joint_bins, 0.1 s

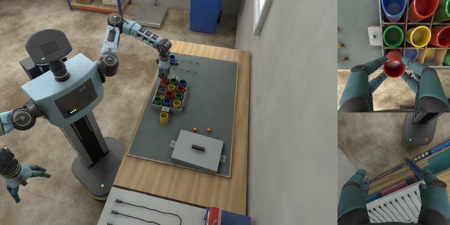R joints 48 111 -28 132 -64 97 120, 295 -369 232, 0 0 -100, 0 100 0, 112, tips 19 -66 131, 19 66 131, -19 66 131, -19 -66 131. L joints 67 138 -81 122 -79 75 -77, 179 547 111, 0 -1 -100, 48 -88 1, 27, tips 19 23 131, 19 -21 131, -19 -20 130, -19 22 131. Torso joints 690. Base. Camera 917 -247 1135, -40 46 -80, 75 67 1

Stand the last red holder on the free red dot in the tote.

128 128 128 128 128 128 128 255 128 128 128 128 128 128 128 128 128 128 128 128 128 128 128 128 128 128 128 27 128 128 128 128 128 128 128 128 128 128 128 128 128 128 128 128
